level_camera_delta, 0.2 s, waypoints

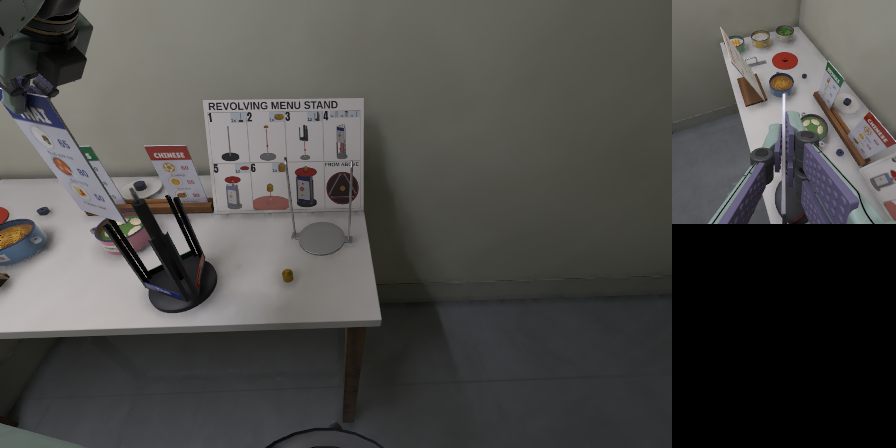R -387 134 378, -72 65 26, 34 0 94, 2. Base. Camera 551, 0 67 74, 100 0 0

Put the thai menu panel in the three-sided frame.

R529515492499499499498 B500500500
